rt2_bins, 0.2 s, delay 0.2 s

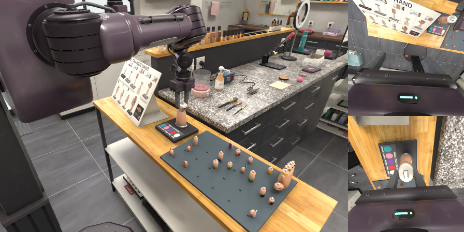R 575 -26 989, -1 0 -100, 99 -13 -1, 41. L 443 246 1278, 0 0 -100, 0 -100 0, 110. Base. Camera -84 -621 1437, 62 60 -51, 70 -71 1

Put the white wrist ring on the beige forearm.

0 128 128 120 128 128 128 183 128 128 128 128 128 128 0 128 128 128
